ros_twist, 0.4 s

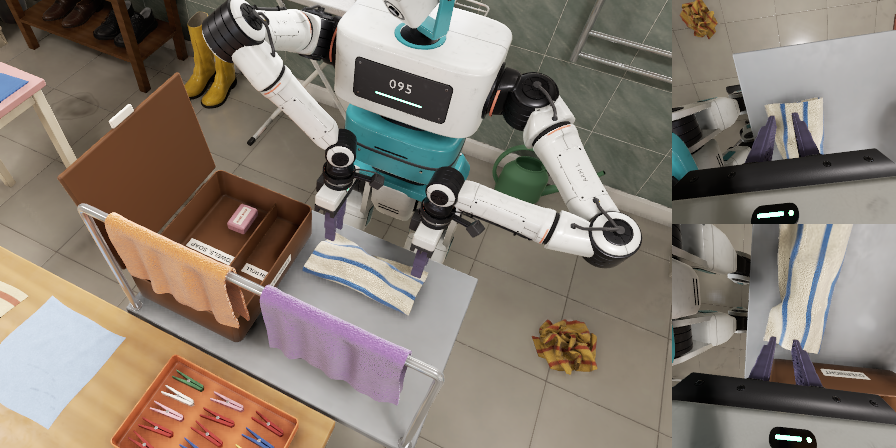R 288 -65 77, 5 0 -100, 100 -1 5, 30. L 289 155 77, 6 0 -100, 100 -1 6, 30. Base. Camera 967 229 1066, -56 -24 -79, -44 90 4

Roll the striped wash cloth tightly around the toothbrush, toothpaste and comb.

right_twist: {linear: {x: -0.059, y: 0.003, z: -0.064}, angular: {x: -0.01, y: -0.08, z: 0.00}}
right_gripper: {position: 0.030}
left_twist: {linear: {x: -0.047, y: -0.007, z: -0.063}, angular: {x: 0.01, y: -0.07, z: 0.01}}
left_gripper: {position: 0.030}
cmd_vel: {linear: {x: 0.000, y: 0.000}, angular: {z: 0.000}}
